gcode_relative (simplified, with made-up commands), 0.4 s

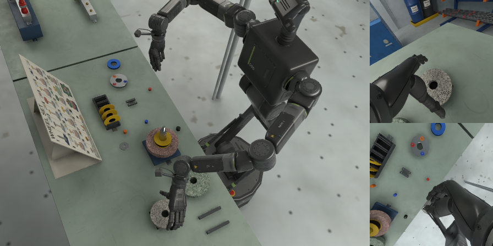R 396 -317 1045, 7 76 -65, 0 -65 -76, 12, tips 15 34 125, 24 60 125, 7 61 125, -10 40 66, -22 39 60. L 662 295 915, 36 -10 -93, -26 -97 0, 96, tips 15 31 112, 21 -124 112, 4 -124 113, -13 -125 109, -29 -121 88. Base. Camera 965 696 2294, -35 -45 -82, -87 48 11

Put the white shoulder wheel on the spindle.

T1 G91 G1 X-0.3 Y0.4 Z0.2 A0.0 B0.0 C0.0 S12.1
T2 G91 G1 X0.2 Y0.5 Z-2.3 A0.0 B-0.1 C0.0 S96.0
